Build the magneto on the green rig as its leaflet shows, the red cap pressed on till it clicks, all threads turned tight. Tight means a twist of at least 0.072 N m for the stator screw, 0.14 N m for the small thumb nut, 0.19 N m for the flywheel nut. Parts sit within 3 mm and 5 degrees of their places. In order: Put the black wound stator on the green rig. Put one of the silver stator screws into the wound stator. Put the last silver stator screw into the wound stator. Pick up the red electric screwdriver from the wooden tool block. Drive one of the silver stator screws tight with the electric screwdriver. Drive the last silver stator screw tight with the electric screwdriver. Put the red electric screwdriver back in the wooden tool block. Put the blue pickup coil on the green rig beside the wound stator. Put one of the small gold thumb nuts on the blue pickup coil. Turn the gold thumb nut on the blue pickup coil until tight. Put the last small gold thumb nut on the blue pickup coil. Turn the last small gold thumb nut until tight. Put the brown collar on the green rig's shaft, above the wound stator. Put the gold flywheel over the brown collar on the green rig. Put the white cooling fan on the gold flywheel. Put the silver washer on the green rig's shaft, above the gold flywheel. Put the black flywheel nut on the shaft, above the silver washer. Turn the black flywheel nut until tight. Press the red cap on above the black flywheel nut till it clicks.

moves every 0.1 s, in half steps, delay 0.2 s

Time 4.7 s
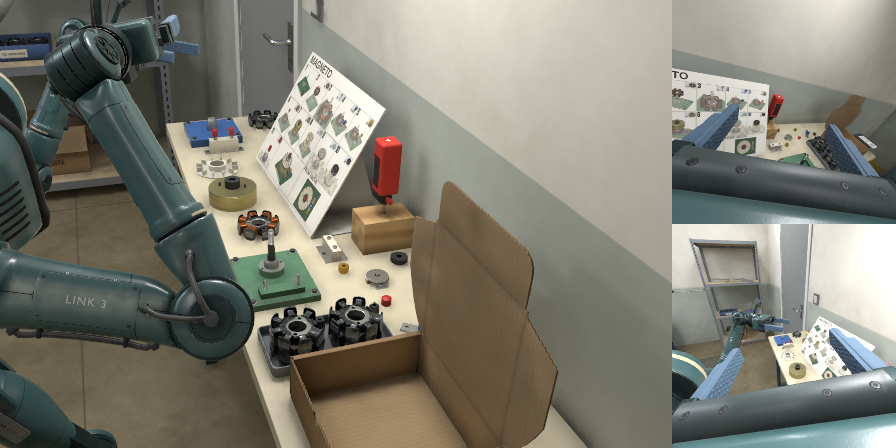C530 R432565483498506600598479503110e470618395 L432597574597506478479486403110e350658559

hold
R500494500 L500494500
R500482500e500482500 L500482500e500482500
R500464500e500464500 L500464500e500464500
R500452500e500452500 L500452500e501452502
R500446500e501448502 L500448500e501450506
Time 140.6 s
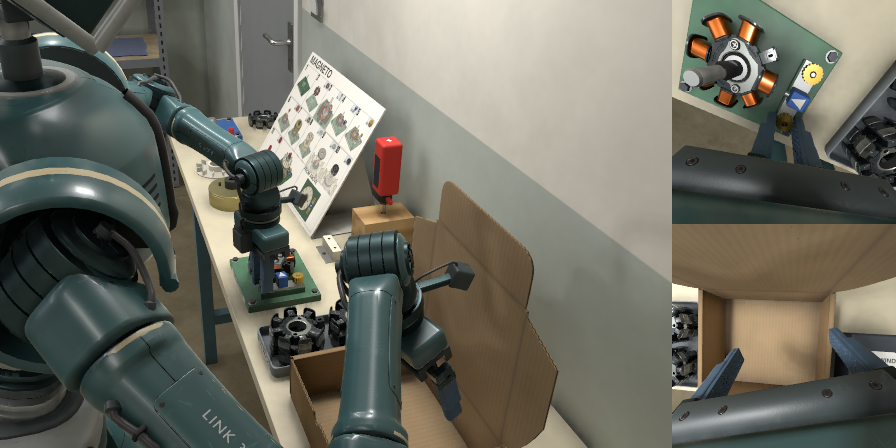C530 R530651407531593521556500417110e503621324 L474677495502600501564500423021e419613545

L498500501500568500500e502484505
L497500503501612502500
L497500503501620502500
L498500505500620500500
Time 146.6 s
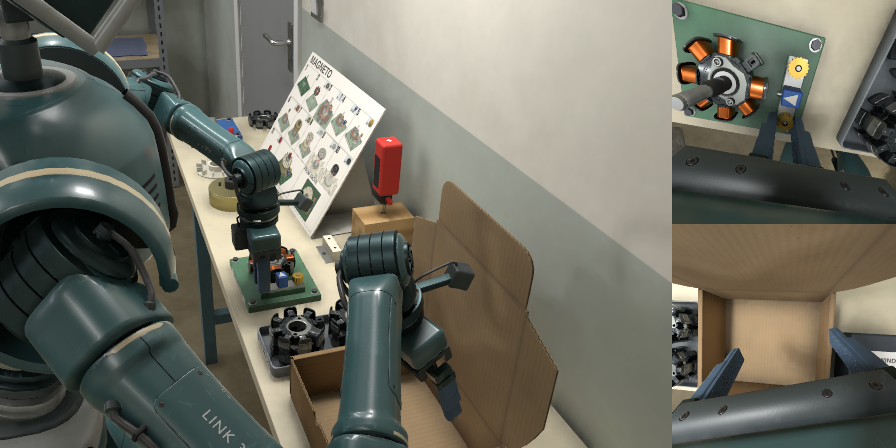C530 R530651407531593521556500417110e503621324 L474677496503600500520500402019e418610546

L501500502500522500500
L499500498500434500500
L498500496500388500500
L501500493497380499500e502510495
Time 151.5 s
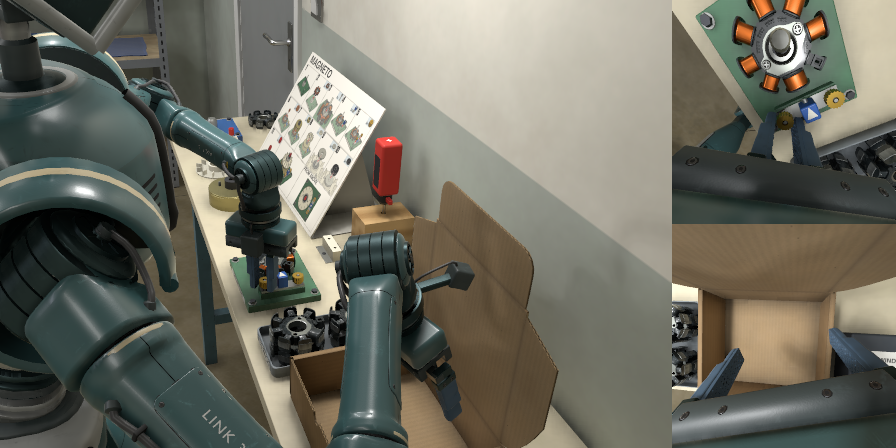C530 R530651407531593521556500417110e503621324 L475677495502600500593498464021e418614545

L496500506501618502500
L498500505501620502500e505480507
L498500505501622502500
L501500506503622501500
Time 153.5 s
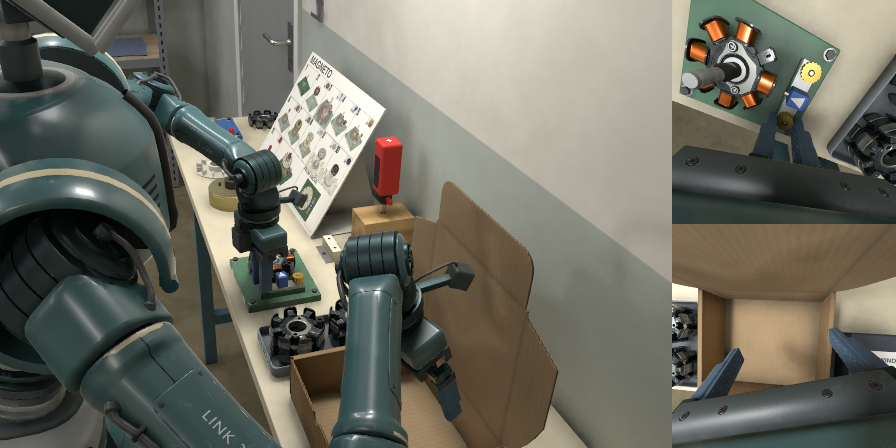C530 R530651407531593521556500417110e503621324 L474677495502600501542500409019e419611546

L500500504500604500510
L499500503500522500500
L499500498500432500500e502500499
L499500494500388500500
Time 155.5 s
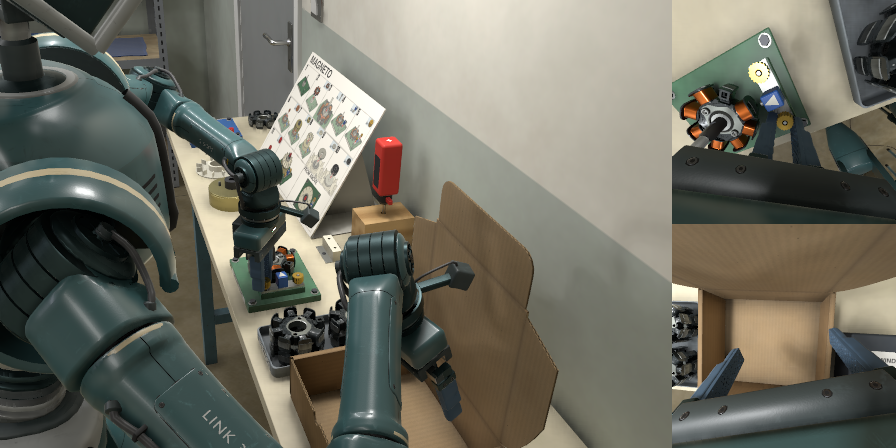C530 R530651407531593521556500417110e503621324 L474677496501600501460501409019e419609546

L499500494500380500500
L502500495500380500492e503510497
L502500495499380498500
L503500497499380498500
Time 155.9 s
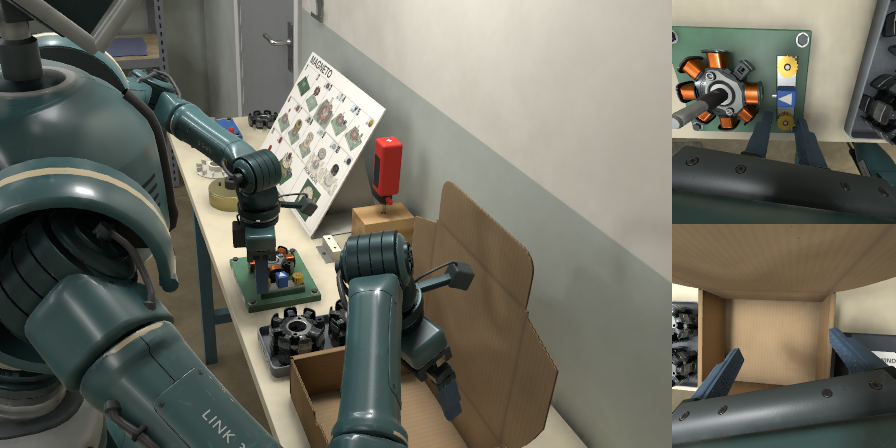C530 R530651407531593521556500417110e503621324 L474677496502600501524501403029e418611546

L503500497499396498494
L502500499500478500500
L497500503501568502500
L495500504501612502500
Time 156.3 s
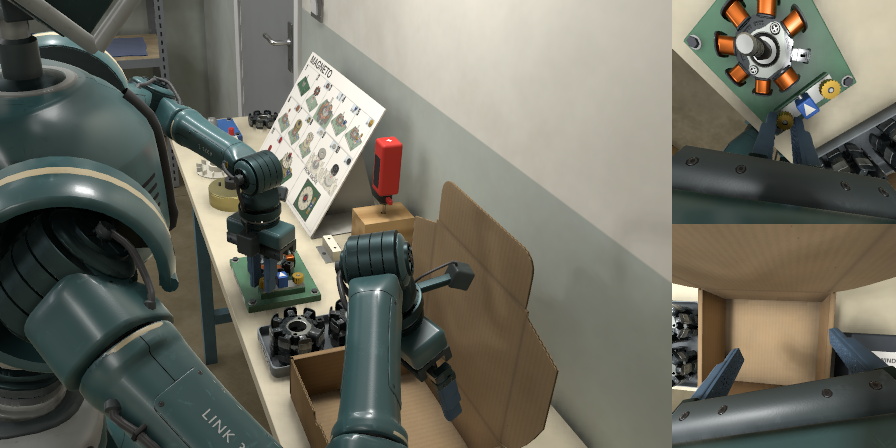C530 R530651407531593521556500417110e503620324 L474677495502600501588499453019e418614545

L498500505501620502500
L498500505501620502500e503480507
L499500507500620500500
L501500506500620500500
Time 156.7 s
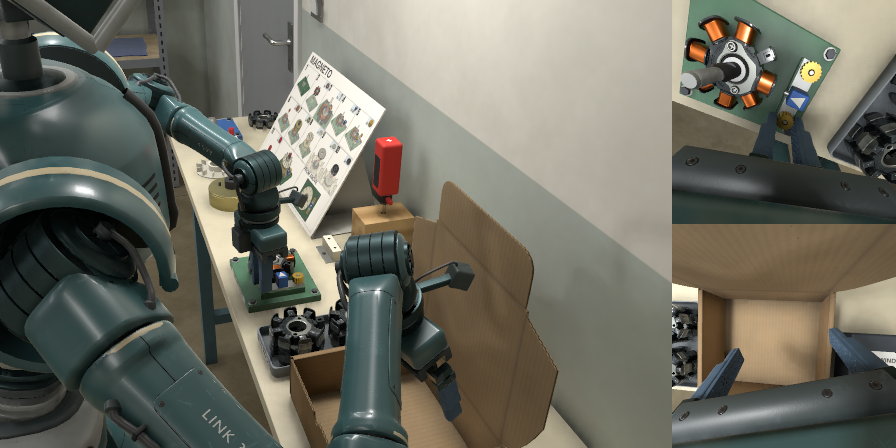C530 R530651407531593521556500417110e502620324 L474677495501600501541500409019e419612545

L501500506503604501510
L501500502502522499500
L500500496500432500500
L499500494497388499500
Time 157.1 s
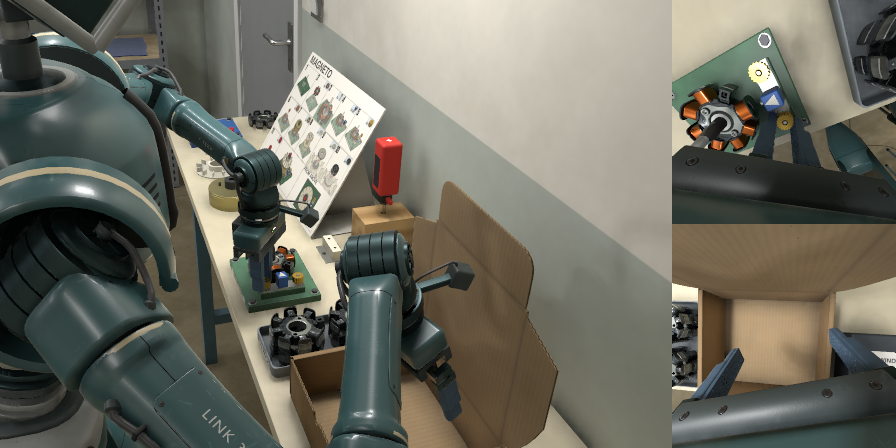C530 R530651407531593521556500417110e503620324 L474677496501600501459501409022e419609546

L500500496499380498500e499508498
L500500496500380500492
L502500495500380500500
L505500496499380498500
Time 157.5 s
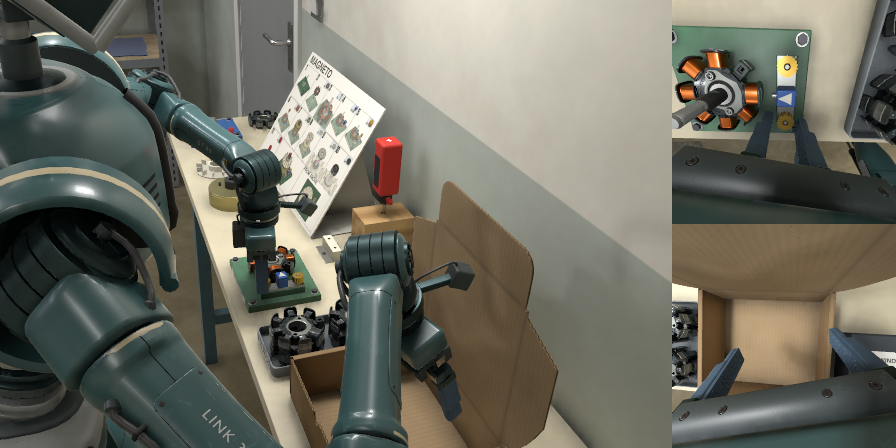C530 R530651407531593521556500417110e503620324 L474677496502600501524500403029e418611546

L503500497499396498494
L500500500500478500500
L496500502501568502500
L495500504501612502500
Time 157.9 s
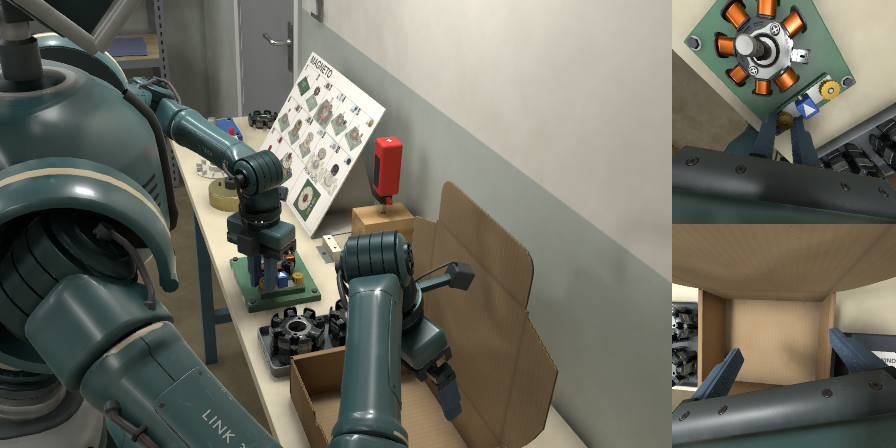C530 R530651407531593521556500417110e503621324 L474677495502600501588499453019e418614545

L495500504501620502500e503478507
L498500505501620502500
L498500505501620502500
L501500506501620502500
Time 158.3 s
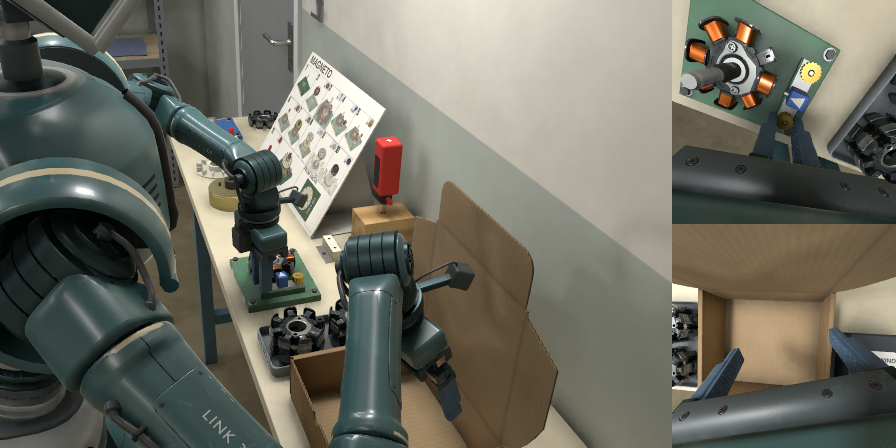C530 R530651407531593521556500417110e503621324 L474677495502600501541500409019e419611546

L500500504500604500510
L499500503500522500500
L499500498500432500500
L500500496500388500500e501510497
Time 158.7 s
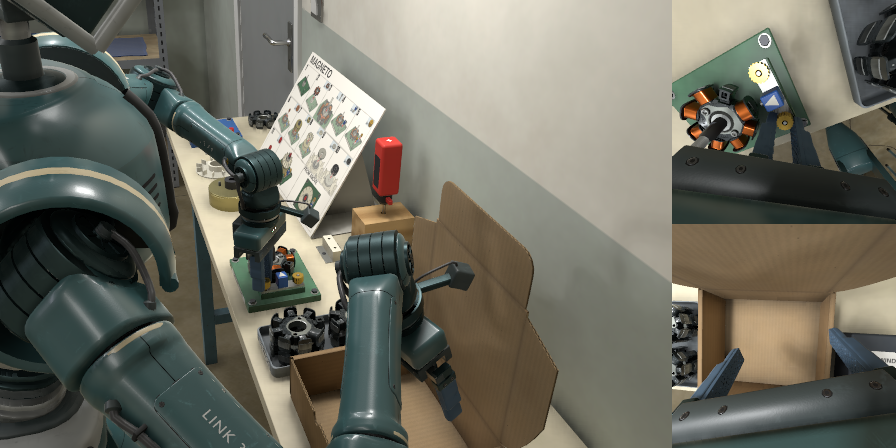C530 R530651407531593521556500417110e503620324 L474677496502600501459501409019e419609546

L501500493499380498500
L502500495499380498492
L502500495500380500500
L503500497500380500500
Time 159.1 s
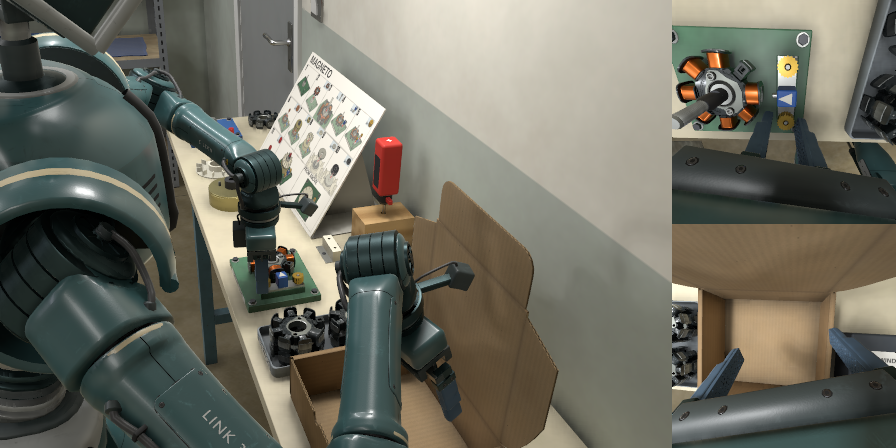C530 R530651407531593521556500417110e503621324 L474677496502600501524500403029e419611546

L503500497499388498500e500510496
L504500498499428498500
L502500499
hold
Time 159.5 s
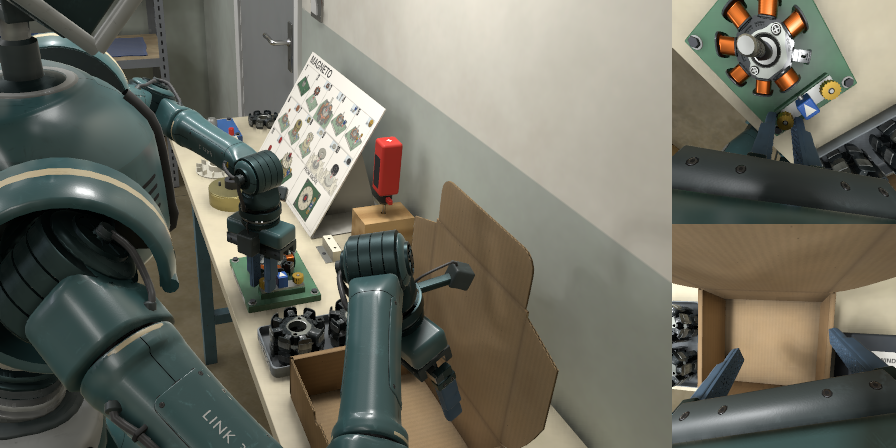C530 R530651407531593521556500417110e503621324 L474677495502600501589499455021e418614545

hold
L498500501501550502488
L497500503501598502500
L496500506501618502500
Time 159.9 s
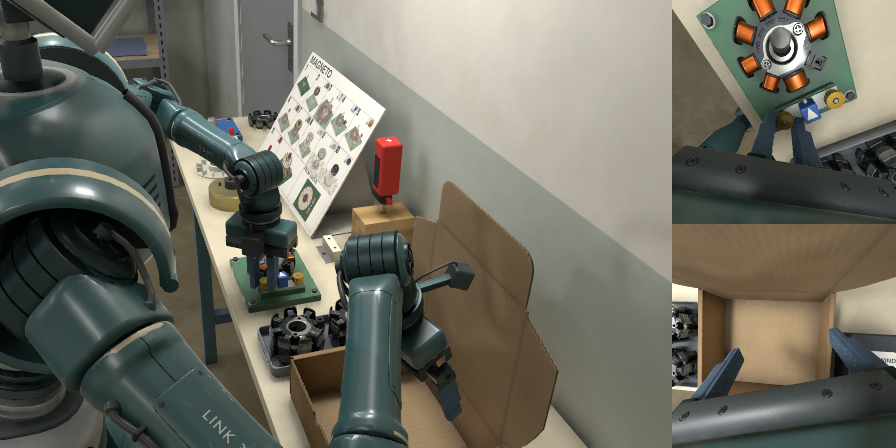C530 R530651407531593521556500417110e503621324 L475677495502600501594498466021e418614545

L496500506500620500500
L498500505500620500500
L499500507501620502500
L501500506501620502500e507480506
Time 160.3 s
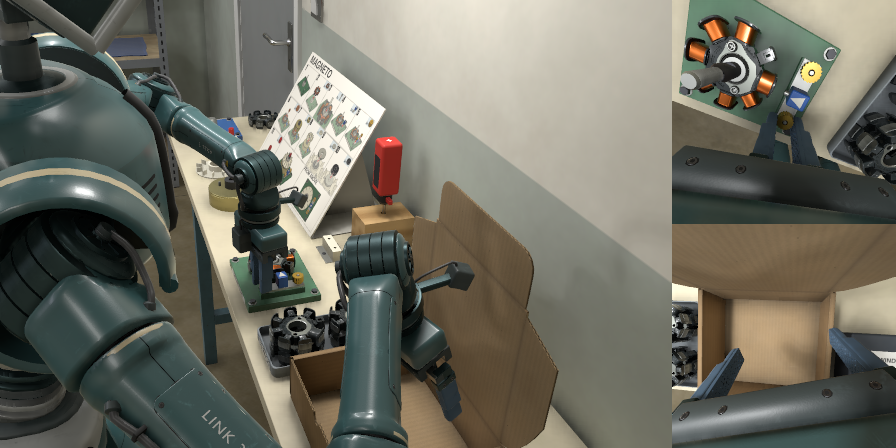C530 R530651407531593521556500417110e503621324 L474677495502600500542500409019e418612546

L501500506502604499510
L501500502500522500503
L499500498500434500500
L499500494500390500500
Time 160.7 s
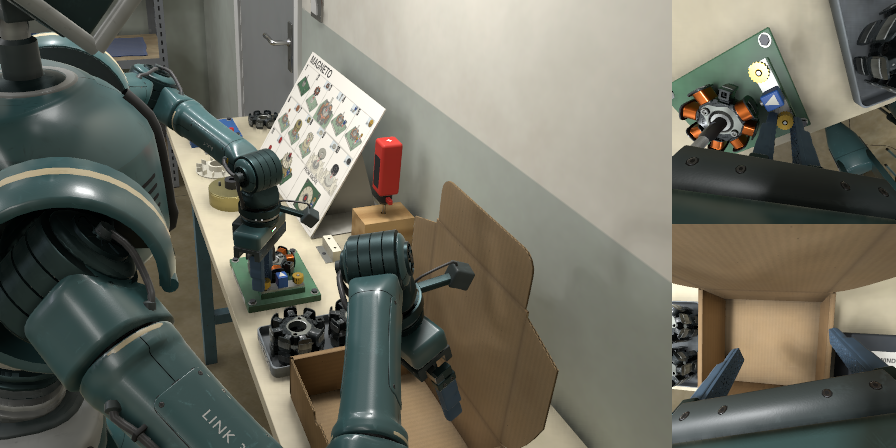C530 R530651407531593521556500417110e503620324 L474677496502600500460501409020e419608547

L499498494500380500500
L502500495500378500500
L503500497500380500500e500512496
L505500496499380498500
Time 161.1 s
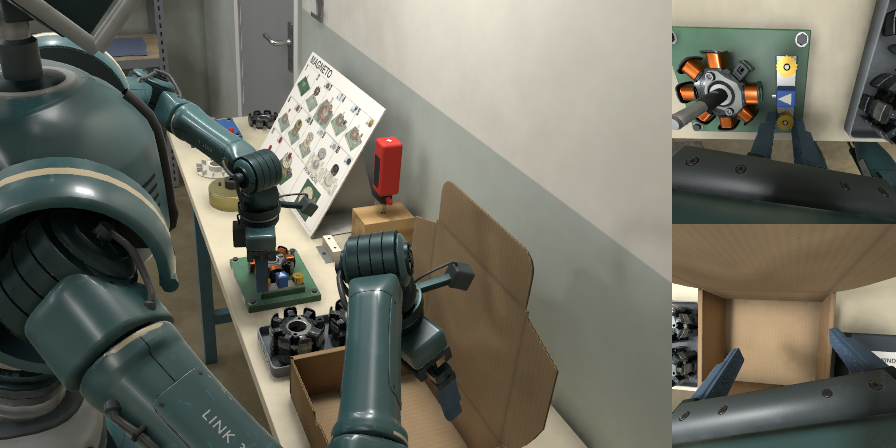C530 R530651407531593521556500417110e503621324 L474677496501600500523500403022e419611546

L503500497500396500488
L499500498500478500500
L497500503500568500500
L495500504500612500500
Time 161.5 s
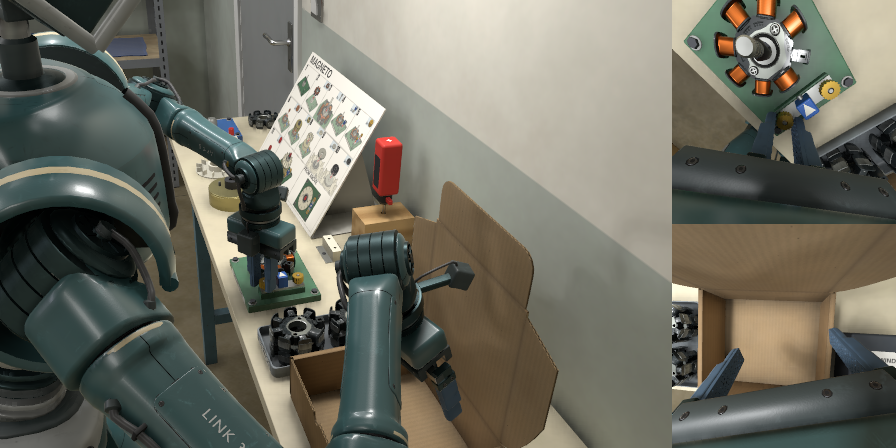C530 R530651407531593521556500417110e502620324 L474677495501600500588499453020e418614545

L496500506500620500500e503478507
L498500505501620502500
L499500507503620501500
L501500506502620499500
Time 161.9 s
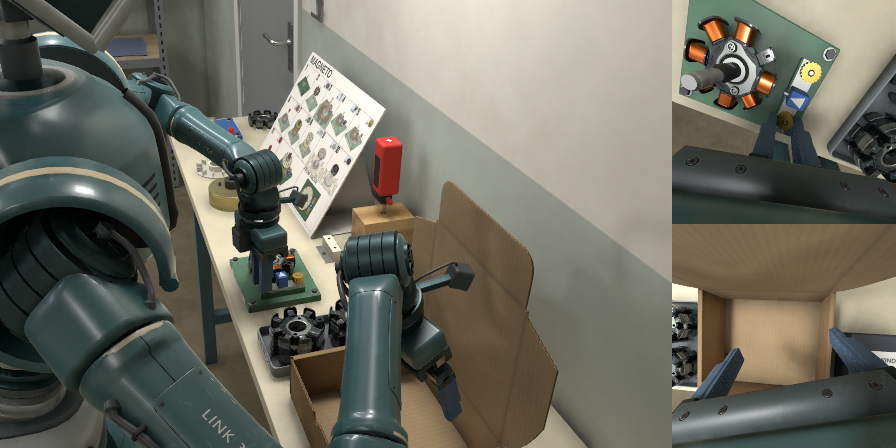C530 R530651407531593521556500417110e503620324 L474677495502600500541499409019e418611546

L501500506500604500510
L499500503500522500500
L499500498500432500500
L499500494500388500500
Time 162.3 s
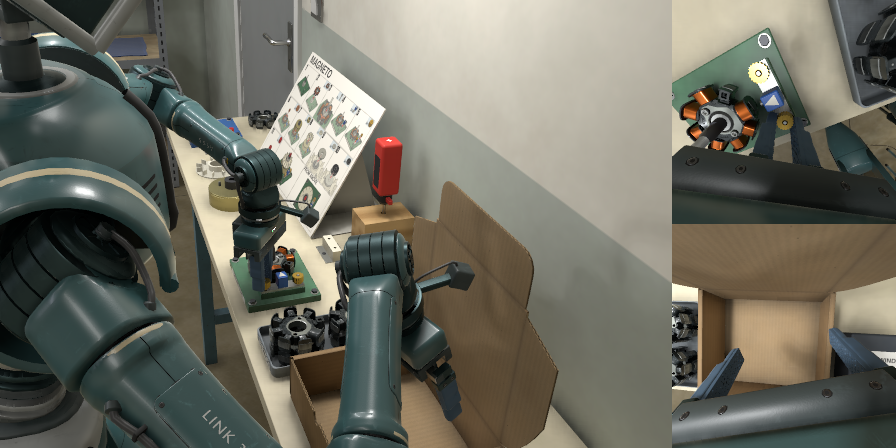C530 R530651407531593521556500417110e503621324 L474677496501600500459501409019e419609547

L499500494500380500500e503508497
L502500495500380500492
L505500496500380500500
L503500497500380500500
